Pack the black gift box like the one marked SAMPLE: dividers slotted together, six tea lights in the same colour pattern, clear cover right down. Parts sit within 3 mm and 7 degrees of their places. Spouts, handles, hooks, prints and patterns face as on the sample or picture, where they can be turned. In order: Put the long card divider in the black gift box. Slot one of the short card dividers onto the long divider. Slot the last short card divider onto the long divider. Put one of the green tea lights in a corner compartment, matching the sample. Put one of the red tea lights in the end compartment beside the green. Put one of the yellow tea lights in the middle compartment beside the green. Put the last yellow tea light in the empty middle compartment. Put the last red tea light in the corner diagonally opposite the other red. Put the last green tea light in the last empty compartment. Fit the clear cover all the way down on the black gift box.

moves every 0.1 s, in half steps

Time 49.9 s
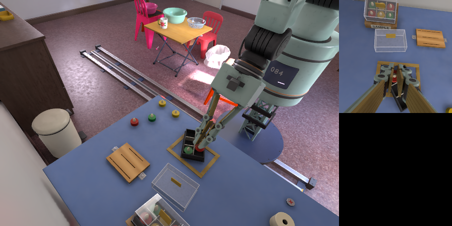C546 R533621337460583462430499572008e565432367

R501506497
R498504501
hold
hold
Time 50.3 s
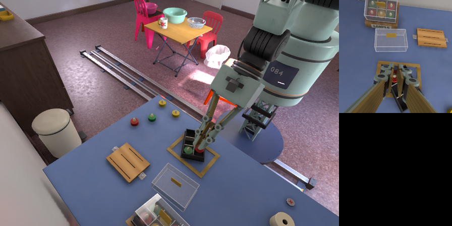C546 R533622337460583462430499572008e564433367

hold
R503510501498500501500
R503520501
R500528500
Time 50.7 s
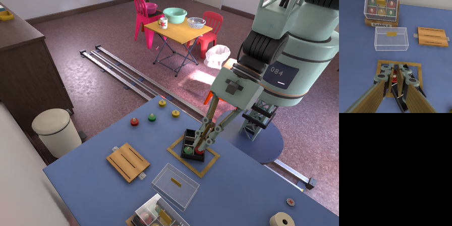C546 R533625337460583461430499572008e563436365

R500530500
R500528500
R500524500
R501516502
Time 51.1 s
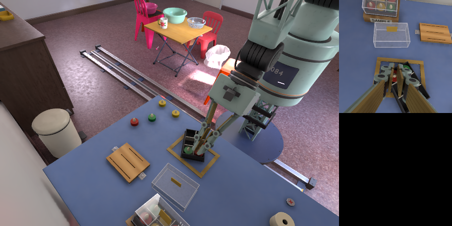C546 R533630337460583461430500572008e560442362

R500508500
R500502500
hold
hold
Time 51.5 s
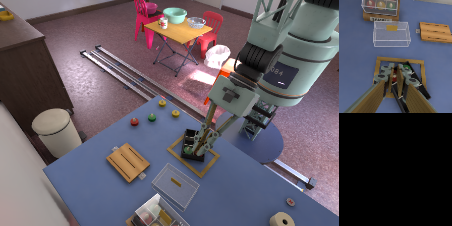C546 R533631337460583461430500572008e559444361

hold
R500500500500500500506
hold
hold
hold
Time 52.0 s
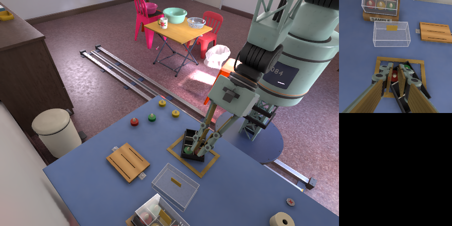C546 R533631337460583461430500572015e559444361

hold
hold
R500490500
R499480503
R497470511
